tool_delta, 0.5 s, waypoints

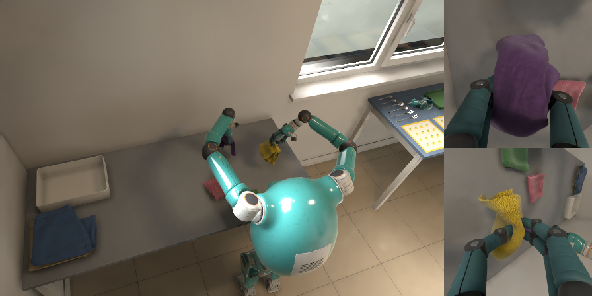R 387 1336 1195, -62 75 -22, -71 -66 -25, 7, tips 0 -15 144, 12 11 147, -12 9 147. L 110 1408 1253, -3 100 2, 50 3 -87, 8, tips 0 16 145, 12 -9 146, -12 -8 145. Base. Camera 1567, 5 76 65, 100 -7 0

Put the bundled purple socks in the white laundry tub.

R500500500500500500493t500513494i500487495m500488495 L428491427503500502492t500489496i500508497m500508497 B500500500
